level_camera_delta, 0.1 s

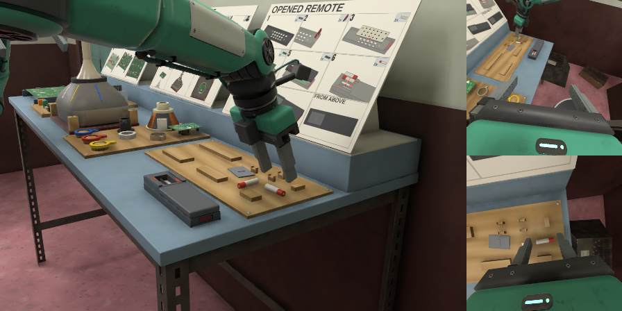R 77 243 694, 30 93 20, 59 -1 -81, 54. L -401 50 881, 59 58 -57, -71 4 -70, 110. Camera 292, 0 30 95, 100 0 0

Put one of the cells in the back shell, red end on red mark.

R500506500 L500500500
